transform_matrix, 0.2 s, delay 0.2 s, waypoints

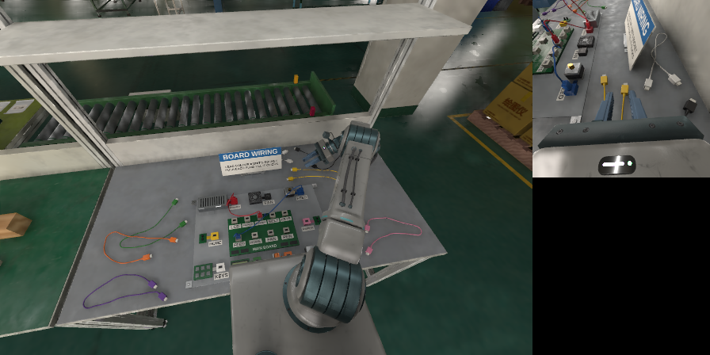R 624 -161 61, -3 82 -58, 100 3 0, 27. Base. Camera -3 138 803, 60 -10 -79, -16 -99 0
matrix: -0.015 1.000 -0.025 0.624 0.577 0.029 0.816 -0.161 0.817 -0.002 -0.577 0.061; gripper: 0.027
base: 0.000 0.000 0.000

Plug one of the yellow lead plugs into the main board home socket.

matrix: 0.070 0.991 0.117 0.622 0.529 -0.136 0.837 -0.162 0.846 0.003 -0.534 0.046
